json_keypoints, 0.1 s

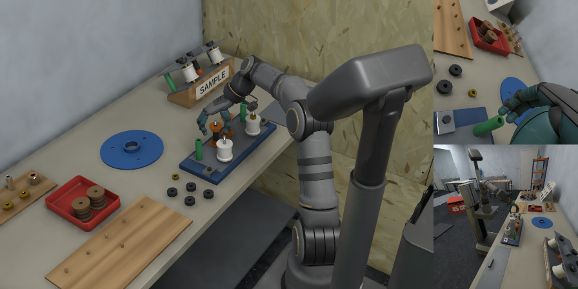R 496 -219 137, 3 -1 -100, 80 61 1, 47, tips 13 9 105, 20 68 105, 5 69 105. Base. Camera -225 753 1012, 47 -64 -61, -81 -58 -2
{"arm": {"points": [492.4, -217.2, 257.4, 469.2, -238.7, 137.0, 522.1, -198.4, 138.0], "thumb": [12.9, 9.4, 104.7], "index": [20.4, 68.3, 105.4], "middle": [5.2, 68.8, 105.4]}, "base": [0.0, 0.0, 0.000]}

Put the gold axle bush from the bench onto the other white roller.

{"arm": {"points": [533.1, -154.0, 242.3, 512.7, -166.9, 122.1, 556.4, -142.6, 122.5], "thumb": [12.9, 16.4, 104.6], "index": [19.9, 61.7, 105.4], "middle": [5.2, 62.2, 105.4]}, "base": [-0.1, -0.2, 0.000]}
